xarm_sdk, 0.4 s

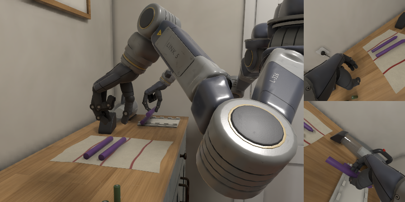R 525 -344 961, 0 1 -100, 100 3 0, 16, tips 15 30 124, 24 61 126, 6 62 125, -10 42 56, -22 41 51. L 469 223 1047, 0 -10 -99, -100 -1 0, 29, tips 15 -25 124, 24 -68 126, 7 -69 125, -10 -40 66, -22 -39 60. Base. Camera 240 751 1178, 25 -96 -16, -97 -25 0
right.set_servo_cartesian([524.5, -343.5, 960.8, -179.8, -0.3, 91.9])
right.set_gripper_position(144)
right.move_thumb(14.9, 30.2, 124.0)
right.move_index(24.0, 61.2, 125.5)
right.move_middle(6.1, 61.7, 124.7)
right.move_ring(-10.0, 41.9, 56.1)
right.move_little(-21.6, 41.4, 50.8)
left.set_servo_cartesian([469.2, 223.0, 1047.4, -179.8, -6.0, -89.7])
left.set_gripper_position(256)
left.move_thumb(14.8, -24.7, 124.0)
left.move_index(23.6, -68.3, 125.7)
left.move_middle(6.5, -69.0, 125.4)
left.move_ring(-9.9, -40.5, 65.9)
left.move_little(-21.7, -39.2, 59.5)
base.move(0.0, 0.0, 0.0)

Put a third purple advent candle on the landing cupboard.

right.set_servo_cartesian([523.9, -250.7, 958.6, -179.8, -0.3, 91.4])
right.set_gripper_position(9)
right.move_thumb(16.1, 43.7, 120.1)
right.move_index(22.6, 53.7, 122.6)
right.move_middle(6.3, 55.7, 122.3)
right.move_ring(-10.4, 42.5, 56.0)
right.move_little(-21.0, 40.8, 51.0)
left.set_servo_cartesian([469.3, 223.1, 1047.2, -179.8, -6.0, -89.7])
left.set_gripper_position(255)
left.move_thumb(15.0, -24.9, 124.5)
left.move_index(23.6, -68.5, 125.8)
left.move_middle(6.5, -69.0, 125.3)
left.move_ring(-10.0, -40.8, 66.0)
left.move_little(-21.5, -39.3, 59.5)
